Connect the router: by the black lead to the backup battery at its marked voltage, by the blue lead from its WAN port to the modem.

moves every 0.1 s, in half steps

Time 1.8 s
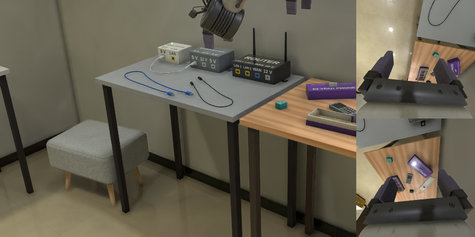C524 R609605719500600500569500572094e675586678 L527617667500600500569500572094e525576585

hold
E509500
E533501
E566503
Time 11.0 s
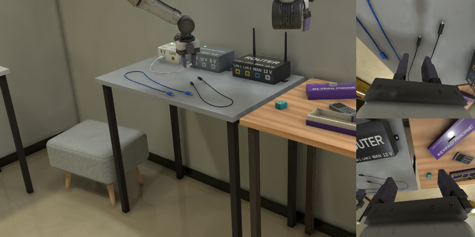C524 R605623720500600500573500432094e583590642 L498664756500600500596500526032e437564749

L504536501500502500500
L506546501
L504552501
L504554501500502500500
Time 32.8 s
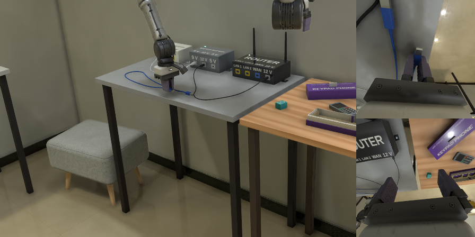C524 R605623720500600500573500432094e583590642 L474681734500600500421500439013e456569778

L523466501
L548476501
L566486503
L584494501
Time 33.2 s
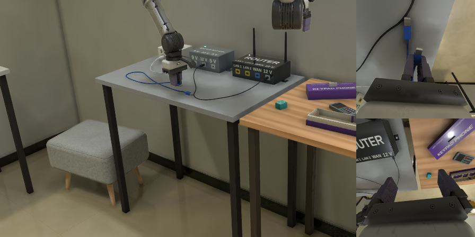C524 R605623720500600500573500432094e583590642 L486676734500600500421500439013e458568781

L593498501e553524508
L599502502e561526506
L601502503e560524502
L599500502e562524500
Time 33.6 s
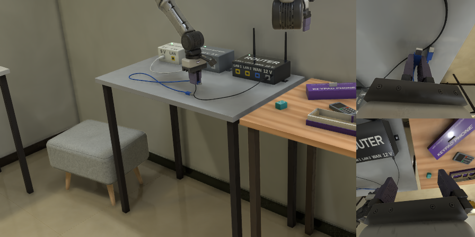C524 R605623720500600500573500432094e583590642 L507676735500600500421500439013e470573782

L597500502502498500500
L597502504502494500500
L597502502500486500500
L599500502500468500500
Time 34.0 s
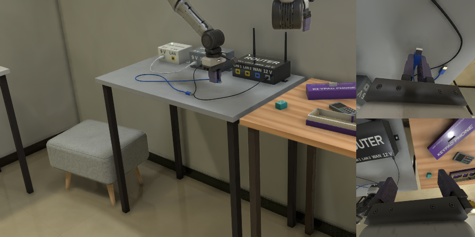C524 R605623720500600500573500432094e583589642 L525676735500600500424500435013e483578781

L599500502500452500500
L597500502500440500500
L595502502500432500500e543522465
L583502503500430500500e539520464
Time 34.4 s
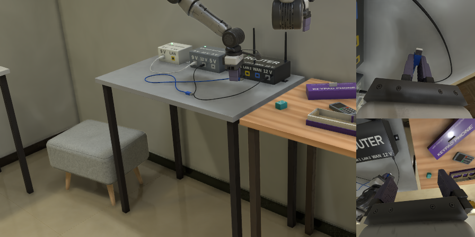C524 R605623720500600500573500432094e583590642 L549677736499600500464500407013e492583774

L574502507500430500500
L552504511500430500500
L534506513500430500500
L520508514502430500500
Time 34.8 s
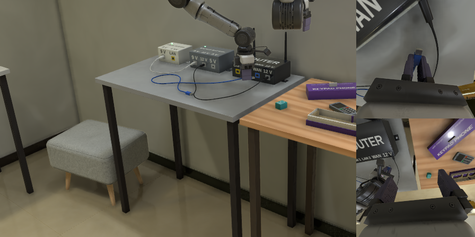C524 R605623720500600500573500432094e583590642 L559678738499600499517499401013e497586766

L516508515502430500500
L516508515500430500500e498508474
L515506513500434500500e500506475
L511506514500446500500e501506477
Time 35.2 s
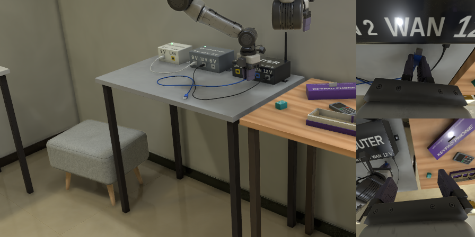C524 R605623720500600500573500432094e583590642 L562679741499600499562500422013e496588760

L511506510500460500500e504504483
L508504508502478500500
L506502507
L502500501500500500500
